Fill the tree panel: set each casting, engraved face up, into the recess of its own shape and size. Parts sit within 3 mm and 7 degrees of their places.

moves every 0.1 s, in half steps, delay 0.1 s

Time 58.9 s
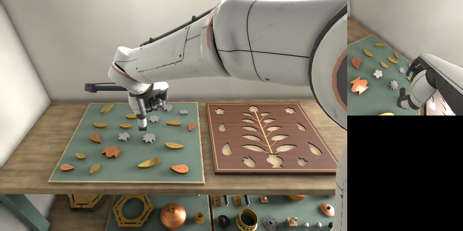C540 R467621389500600500501500600028t523532656i523601656m509562606r486557594l469555585e534517286

R456540511501494502500
R455540510501494502500
R455542510501494502500
R457538510501494502500
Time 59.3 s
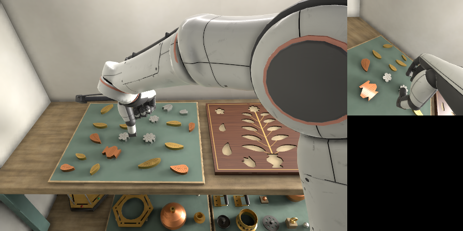C540 R456630392500600500497500600028t523532655i523602656m509562606r486557594l469555585e526522292

R460538510501494502500
R465534507501496502500
R472530506501496502500
R481522505
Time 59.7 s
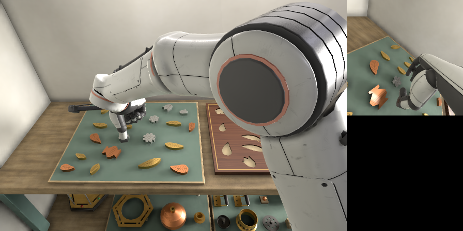C540 R448639394500600500493500600028t523532655i523602656m509562606r486557594l469555585e520527297

R488520501501498502500
R494512499
hold
hold
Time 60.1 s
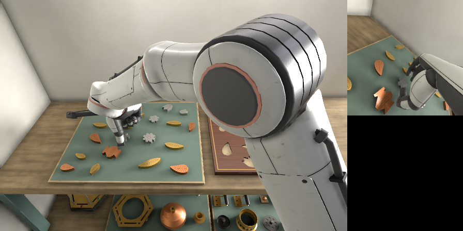C540 R445643395500600500492500600028t523532655i523602656m509562606r486557594l469555585e518528299

hold
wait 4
R503496498
hold
hold
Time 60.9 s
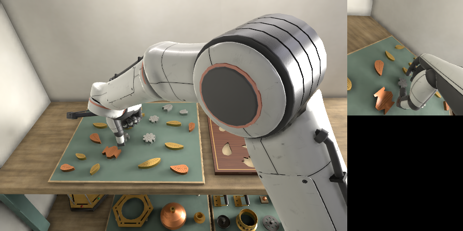C540 R445642395499600500492500600028t523532655i523602656m509562606r486557594l469555585e518528298

hold
R500510500t500506499i500496500
R500520500500502500500t501508499i501495500
R502516499i501495500
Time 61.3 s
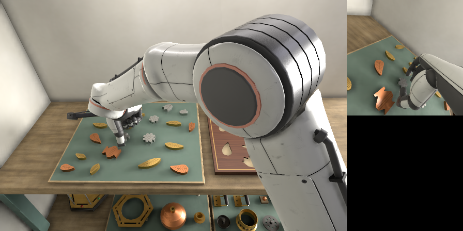C540 R445645395500600500492500600022t524537655i524598656m509562606r486557594l469555585e517529299

Ri501495500
R502496499t500499500i500495500
Rt499496500i500495500
Rt500498500i500499500
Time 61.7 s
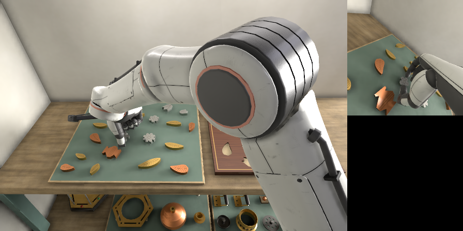C540 R445645395500600500493500600018t524538654i524593657m509561606r486557594l469555585e517529300

Rt500506499i501494498m500500497r500500498l501500498
Rt501513496i502489495m500499495r500500496l501501496
Rt501516495i502485494r500500496
R502494499i502488495m500500495r500500496l501501496
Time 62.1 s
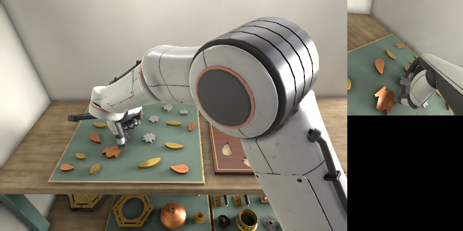C540 R445645395500600500493500600002t525548651i526583652m509560601r486557591l470556581e517529299

R502486499t501508498i501493498m500500495r500500496l501501497
R502476499t500491505i499505506m500501506r500500504l500499504
R502470499t499494505i499503506m500501508
R500480497t499500504i499501504
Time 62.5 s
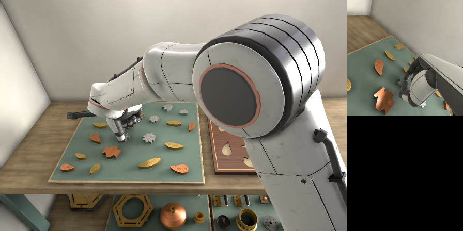C540 R445641395499600500493499600003t525547654i526582656m509561604r486557593l470555583e518528298

R499492498t499506501i500496501
R500498500t500507500i500495500
Rt500505500i500495500
R502498499498500501500t500497500i499504500
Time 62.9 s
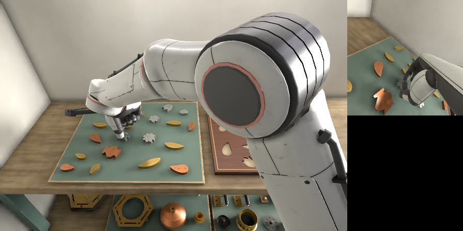C540 R445640395500600500493500600000t524555655i526578657m509561605r486557594l470555584e518528298

R502496499498500504500t500490500i499511499
R504494499499498508500t500485500i498516499
R504496499500498513500t499483500i498517499
R504498499499498516500t499486502i498513500
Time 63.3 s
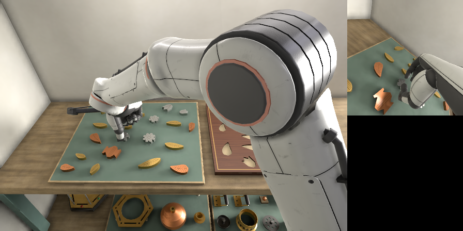C540 R445640395494600499492500600016t524540655i524594656m509562606r486557594l470555584e520527298

R503502500498496517500t499491502
R503502500498498517500t500497500
R503504500498498514500
R504504499500498510500
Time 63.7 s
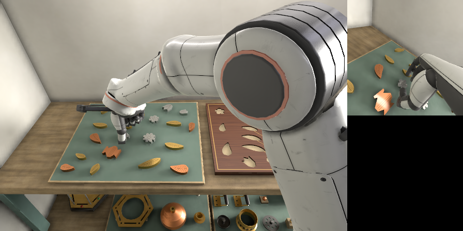C540 R444641395483598498489500599028t523532655i523601656m509562606r486557594l470555584e523525298

R503506500500500507500
R502506499499500506500
R502504499
hold
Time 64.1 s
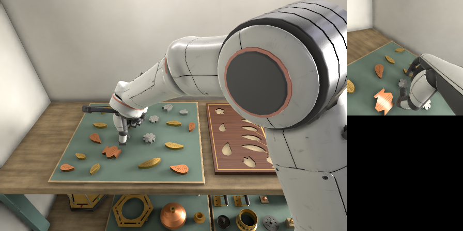C540 R445642395479598498489500599028t523532655i523601656m509562606r486557594l470555584e524525298

hold
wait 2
R502510499t501508499i501495500
R502522499
R502518499i501495500
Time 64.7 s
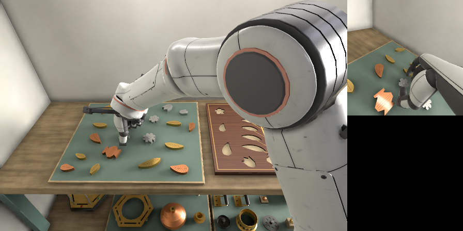C540 R445645395479598498489500599020t524538655i524597656m509562606r486557594l470555584e523526299

Ri500495500
Rt500501500i500495500
Rt500501500i500495500
Rt500500499i501498499
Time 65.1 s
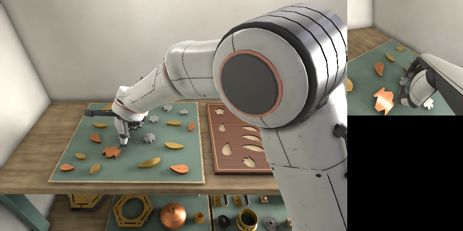C540 R445646395479598498489500599017t524539655i524594657m509562605r486557594l470555584e523526300

Rt500506497i501493496m500500496r500500496l500501497
Rt501512495i502488494m500499495l501500496
Rt501514495i502487494r500500496l501501496
R500492497t501516495i502485494m500500495r500500496l501501496
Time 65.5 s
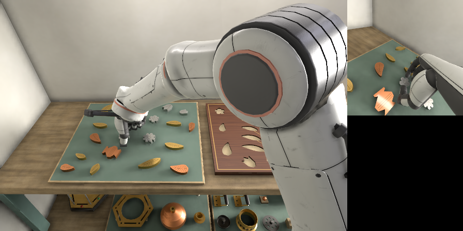C540 R445646395479598498489500599017t524539654i524593656m509561601r486557590l470556581e523526300

R500484497m500500495r499500496
R502474499m500500496r499501496l500501497
R502470499i503485494m500500496r500501496l500501497
R502478499m500500496r500501496l500501497
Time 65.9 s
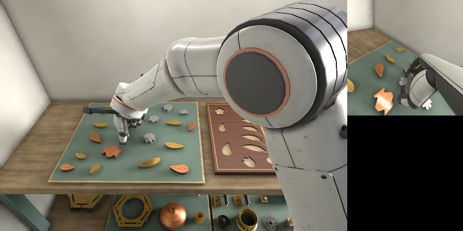C540 R445641395479598498489500599017t524539655i524593657m509561595r486558585l470558576e524525298

Rm500500496r500501496l500501497
Ri502485493m500501497l500501497
Rm500502497r499502498l500501498
R506496501500502500500
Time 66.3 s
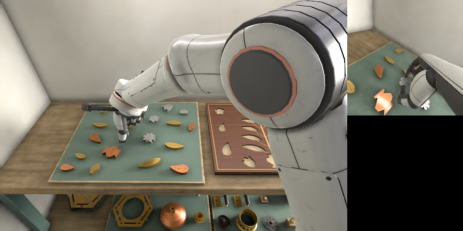C540 R445641395479598498489500599017t524539655i524593657m509562591r486559581l469559573e525525298

R525490506500508500500
R549482515500516500500m500501499r500502499
R584478527500526500500
R608480535498534501500
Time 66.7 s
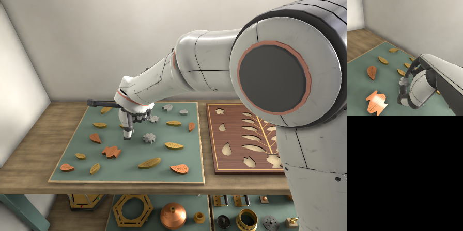C540 R455638399479598500501500600018t524539655i524593657m509564589r486561580l469559572e528523296

R620482541498540501500
R622486540500540500500
R620488539502538499500
R622490540500540497500
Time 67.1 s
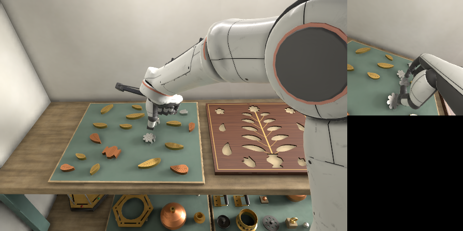C540 R481635408478597506529501596018t524539655i524593657m509564589r486561580l469559572e536520295

R621492543500540497500
R620496541499540498500
R619496540500538500500
R618498538502538499500
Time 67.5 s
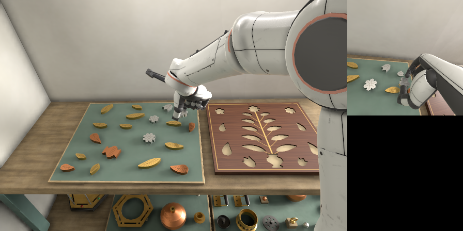C540 R507634417479597511555502583018t524539655i524593657m509564589r486561580l469559572e541520297

R615502538500538497500
R605504535500536497500
R589506530500530497500
R574510524502524499500
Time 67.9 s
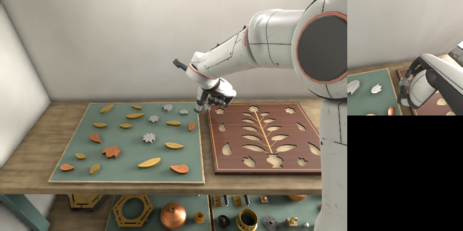C540 R529635425483597515575503566018t524539655i524593657m509564589r486561580l469559572e544522303

R557510519502520499500
R548512513500516497500
R532514508500510497500
R519514505502506499500
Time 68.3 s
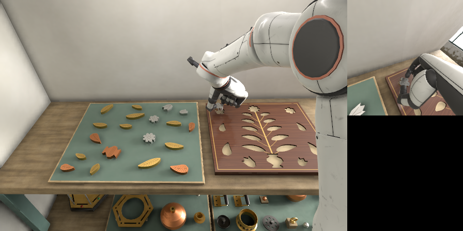C540 R540639428485597517582503557018t524539655i524593657m509564589r486561580l469559572e545524307

R508508501
R503500498502502499500
hold
hold
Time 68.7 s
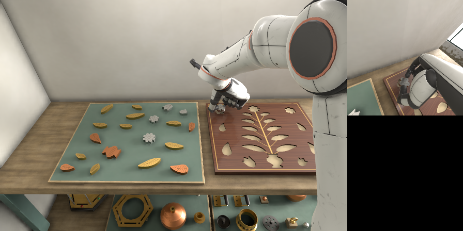C540 R541640429486597518583502556018t524539655i524593657m509564589r486561580l469559572e545525308

hold
R502504503
R504510505
R502510503
R502506499503500500500
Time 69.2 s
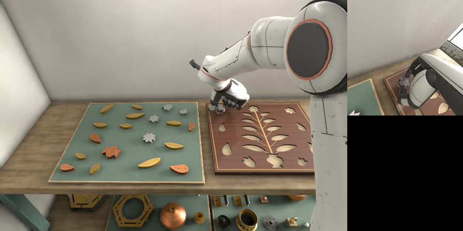C540 R541642430486597518583502556018t524539655i524593657m509564589r486561580l469559572e545526310

R500506497
R500508497
R502504499
R502502499
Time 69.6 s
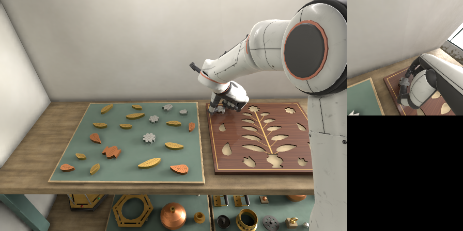C540 R541644430486597519583501556018t524539655i524593657m509564589r486561580l469559572e545526310

hold
hold
hold
Rt500508497i501492497
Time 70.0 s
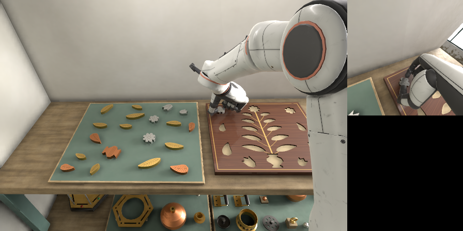C540 R541644430486597519583501556018t524539655i524593657m509564589r486561580l469559572e545526310

R503500498t500501500i500499500
Rt500499500i500501500
R502498496t500498500i500502500
R500490497t500497500i500503500
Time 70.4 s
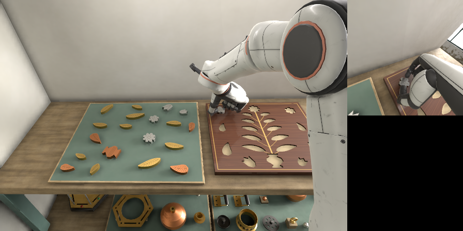C540 R541644430486597519583501556019t524538655i524594657m509564589r486561580l469559572e545526310

R499478498t499496500i499505500m500499504r500499502l500499502
R486474498500496500500t499498500m500498509r500500505l500499505
R465478497497488500500m500497511r500498505l501497506
R428482495495474496500i500500499m500499510r500495506l501497508
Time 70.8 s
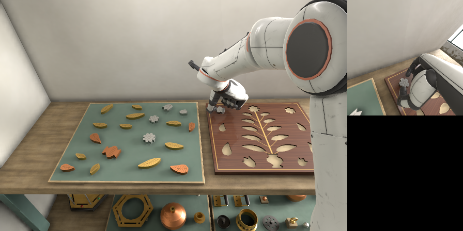C540 R537640430485597518581501559024t523535655i523599657m509561597r486560584l469558577e544525309

R397482494494462495500t500500499m500500507r500497506
R381484493495458494500m500501504r500498505l501499505
R378488493495456494500m500501502
R381492493495458494500r500500503l501500502
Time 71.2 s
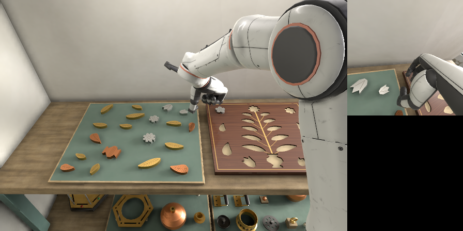C540 R512638428487599509559500581024t523535654i524598656m509562604r486556591l470555584e538526308

R381492493495458494500m500500501
R378494493496456495500r500501502
R380498491498456494500
R380500491498456494500
